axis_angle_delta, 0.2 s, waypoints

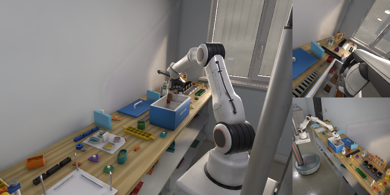R 695 -463 193, 21 -7 -97, 31 -94 14, 0, tips 25 52 155, 26 79 157, 10 64 89, -15 61 79, -32 59 72. Base. Camera -113 658 666, 65 -67 -35, -71 -70 2

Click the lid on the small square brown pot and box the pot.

position: 0.0 0.0 -4.7; rotation: -0.53 -0.76 -0.38 0.2; thumb: 0.1 0.9 -0.4; index: 0.2 -0.8 -0.5; middle: 0.0 0.0 0.0; ring: 0.1 0.0 0.0; little: 0.1 0.0 0.0
base: 0.0 0.0 0.0
